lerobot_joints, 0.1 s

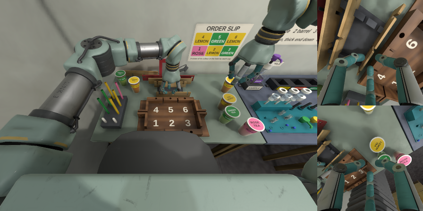R joints 120 57 -105 106 -111 118 -12, 447 -325 214, 0 0 -100, -94 -34 0, 29, tips 0 -23 147, 19 11 146, -19 11 146. L joints 94 1 -98 72 -115 100 -80, 528 -64 65, 1 0 -100, -50 -87 0, 30, tips 0 23 147, 20 -12 147, -20 -11 147. Torso joints 244. Base. Head 0 54. Camera 99 -2 510, 58 0 -81, 0 -100 0
{"right_j1.pos": 120.4, "right_j2.pos": 57.1, "right_j3.pos": -105.0, "right_j4.pos": 106.0, "right_j5.pos": -111.3, "right_j6.pos": 118.1, "right_j7.pos": -12.2, "right_grip.pos": 20, "right_thumb_x.pos": 0.0, "right_thumb_y.pos": -22.5, "right_thumb_z.pos": 146.7, "right_index_x.pos": 19.4, "right_index_y.pos": 11.0, "right_index_z.pos": 146.2, "right_middle_x.pos": -19.4, "right_middle_y.pos": 11.0, "right_middle_z.pos": 146.2, "left_j1.pos": 94.1, "left_j2.pos": 0.6, "left_j3.pos": -98.0, "left_j4.pos": 72.5, "left_j5.pos": -115.1, "left_j6.pos": 100.3, "left_j7.pos": -79.7, "left_grip.pos": 21, "left_thumb_x.pos": 0.0, "left_thumb_y.pos": 22.8, "left_thumb_z.pos": 146.5, "left_index_x.pos": 20.1, "left_index_y.pos": -11.7, "left_index_z.pos": 146.8, "left_middle_x.pos": -20.1, "left_middle_y.pos": -11.1, "left_middle_z.pos": 147.0, "t1.pos": 243.7, "forward.pos": 0.0, "left.pos": 0.0, "turn_left.pos": 0.0, "pan.pos": 0.0, "tilt.pos": 54.0}

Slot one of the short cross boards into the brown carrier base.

{"right_j1.pos": 120.4, "right_j2.pos": 57.1, "right_j3.pos": -105.0, "right_j4.pos": 106.0, "right_j5.pos": -111.3, "right_j6.pos": 118.1, "right_j7.pos": -12.2, "right_grip.pos": 20, "right_thumb_x.pos": 0.0, "right_thumb_y.pos": -22.7, "right_thumb_z.pos": 146.8, "right_index_x.pos": 19.7, "right_index_y.pos": 11.1, "right_index_z.pos": 146.3, "right_middle_x.pos": -19.7, "right_middle_y.pos": 11.1, "right_middle_z.pos": 146.3, "left_j1.pos": 92.2, "left_j2.pos": 0.4, "left_j3.pos": -98.7, "left_j4.pos": 72.2, "left_j5.pos": -115.9, "left_j6.pos": 98.6, "left_j7.pos": -78.8, "left_grip.pos": 14, "left_thumb_x.pos": 0.0, "left_thumb_y.pos": 17.8, "left_thumb_z.pos": 146.5, "left_index_x.pos": 15.1, "left_index_y.pos": -8.7, "left_index_z.pos": 146.8, "left_middle_x.pos": -15.1, "left_middle_y.pos": -9.1, "left_middle_z.pos": 147.0, "t1.pos": 243.7, "forward.pos": 0.0, "left.pos": -0.1, "turn_left.pos": 0.0, "pan.pos": 0.0, "tilt.pos": 54.0}
